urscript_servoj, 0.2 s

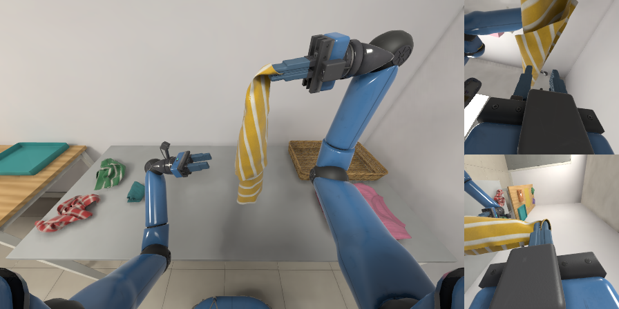R joints 13 68 107 107 -99 -99, 466 -90 1512, -8 99 -14, -9 13 99, 2. L joints 11 23 98 111 -96 124, 521 94 1202, -8 -96 26, 100 -8 1, 36. Torso joints 668. Base. Head 0 42. Camera 114 0 1601, 74 0 -67, 0 -100 0
servoj([0.2305, 1.1853, 1.8680, 1.8711, -1.7330, -1.7351]) # right
rq_move(250) # right
servoj([0.2004, 0.4065, 1.7036, 1.9433, -1.6732, 2.1597]) # left
rq_move(158) # left
set_torso([0.668])
set_base([0.000, 0.000, 0.0000])
set_head([-0.0004, 0.7337])

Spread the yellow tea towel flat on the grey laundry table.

servoj([0.2305, 1.1853, 1.8685, 1.8712, -1.7324, -1.7360]) # right
rq_move(255) # right
set_base([0.000, 0.000, 0.0002])
set_head([-0.0004, 0.7358])
